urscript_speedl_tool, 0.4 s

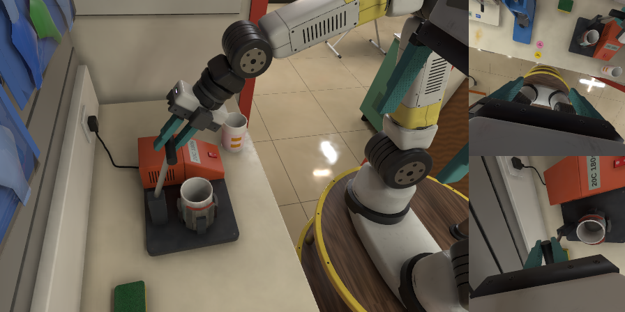R -106 457 438, -57 81 -14, 79 59 19, 22. L 245 228 263, 0 100 0, -24 0 97, 110. Camera 739, 6 73 68, 100 -9 0

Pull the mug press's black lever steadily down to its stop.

speedl(in_tool([0.000, 0.091, -0.018, 0.00, 0.00, 0.00]), a=5) # right
rq_move(214) # right
speedl(in_tool([0.000, 0.000, 0.000, 0.00, 0.00, 0.00]), a=5) # left
rq_move(0) # left
